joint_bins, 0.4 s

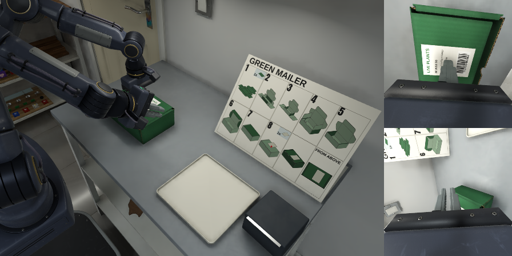R joints -75 55 -96 134 118 39 -12, 477 -206 176, 79 1 -62, -62 0 -79, 8. L joints -22 56 12 70 -30 67 -45, 530 -34 90, 0 0 -100, -100 -1 0, 0. Torso joints 472. Base. Camera 89 -736 711, 52 52 -68, 71 -70 1

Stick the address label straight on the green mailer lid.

128 128 129 128 129 128 128 21 124 117 128 156 127 114 141 1 128 128 128 128
